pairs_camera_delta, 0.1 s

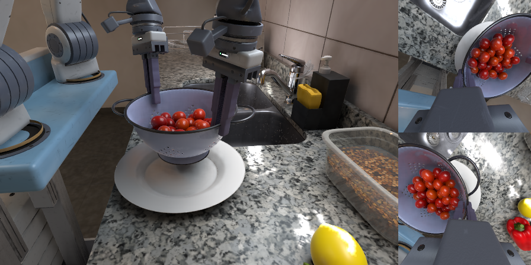R 37 -11 435, -10 84 54, 71 44 -55, 8. L -103 -78 566, 5 97 23, 68 13 -72, 6. Camera 506, -2 -88 -48

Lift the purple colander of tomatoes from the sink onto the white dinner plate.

R: position x=-7 y=+23 z=-18 rotation rx=-0.9 ry=+1.2 rz=-0.1 grip=-8 | L: position x=-6 y=+23 z=-19 rotation rx=+0.6 ry=+0.9 rz=+1.5 grip=-6
